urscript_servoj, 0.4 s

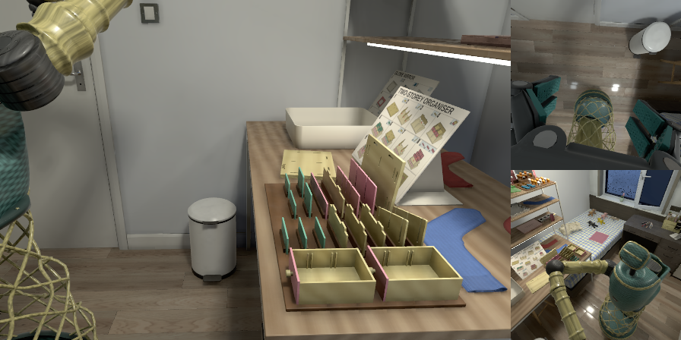R joints 123 14 74 102 120 77 -100, 618 149 323, 0 0 -100, 0 -100 0, 112. Torso joints 604. Base. Camera -587 -829 460, 91 17 -37, 19 -98 1
servoj([2.1443, 0.2416, 1.2868, 1.7827, 2.0991, 1.3499, -1.7412])
rq_move(0)
set_torso([0.604])
set_base([0.000, 0.000, 0.0000])

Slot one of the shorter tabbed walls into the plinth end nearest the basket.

servoj([2.1454, 0.2430, 1.2877, 1.7850, 2.0993, 1.3494, -1.7404])
set_base([0.060, -0.006, -0.2142])
